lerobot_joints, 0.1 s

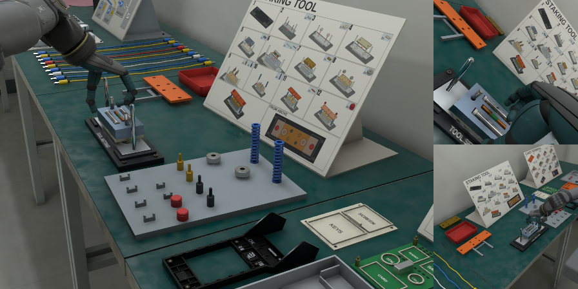R joints 72 81 93 141 -119 75 78, 420 54 82, 0 0 -100, 100 -4 0, 47, tips 15 5 104, 14 78 105, 3 51 95. Torso joints 531. Base. Camera 176 -867 434, 41 81 -42, 89 -45 1
{"j1.pos": 71.5, "j2.pos": 81.4, "j3.pos": 92.6, "j4.pos": 141.1, "j5.pos": -118.7, "j6.pos": 75.1, "j7.pos": 78.1, "grip.pos": 58, "thumb_x.pos": 14.6, "thumb_y.pos": 4.6, "thumb_z.pos": 104.2, "index_x.pos": 14.1, "index_y.pos": 77.6, "index_z.pos": 105.1, "middle_x.pos": 3.4, "middle_y.pos": 51.1, "middle_z.pos": 95.4, "t1.pos": 531.0, "forward.pos": 0.0, "left.pos": 0.0, "turn_left.pos": 0.0}

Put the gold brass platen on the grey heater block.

{"j1.pos": 71.5, "j2.pos": 81.4, "j3.pos": 92.6, "j4.pos": 141.1, "j5.pos": -118.7, "j6.pos": 75.1, "j7.pos": 78.1, "grip.pos": 100, "thumb_x.pos": 13.1, "thumb_y.pos": -9.9, "thumb_z.pos": 103.6, "index_x.pos": 17.1, "index_y.pos": 88.4, "index_z.pos": 104.0, "middle_x.pos": 3.0, "middle_y.pos": 87.7, "middle_z.pos": 105.5, "t1.pos": 530.9, "forward.pos": 0.0, "left.pos": 0.0, "turn_left.pos": 0.0}
